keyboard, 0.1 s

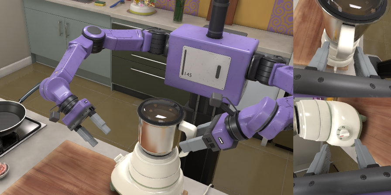R -109 611 739, 73 56 -39, -63 77 -10, 53. L 146 494 602, -68 64 36, 47 0 88, 53. Camera 806, 3 52 85, 100 -7 0

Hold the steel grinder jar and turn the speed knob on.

L> d13 r12 s7
